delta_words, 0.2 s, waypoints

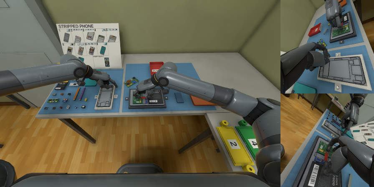R 18 509 376, -1 100 -1, -99 -1 15, 21, tips 17 20 108, 26 71 109, 6 45 63, -14 43 56. L -205 477 415, -5 100 -3, -84 -6 -54, 0, tips 35 -77 95, 30 -110 121, 6 -40 65, -13 -38 59. Base. Head 0 52. Camera 1339, 0 78 62, 100 0 0

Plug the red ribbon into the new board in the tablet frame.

R down 2 tipnear 1 close 15t502513496i499488495m500500500r500500500 L right 0t500500500i500501500m500500501r500500500 B500500500 E500499
